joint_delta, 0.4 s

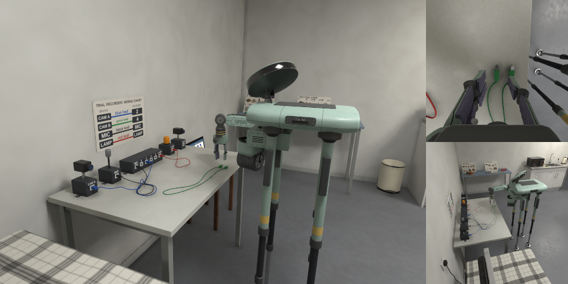R joints 109 107 -72 127 116 -96 117, 479 -234 72, -5 1 -100, -99 11 5, 44. Torso joints 545. Base. Camera -99 1305 598, 37 -89 -25, -92 -39 2

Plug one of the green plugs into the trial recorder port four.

R380528396422540437532475 B500500500
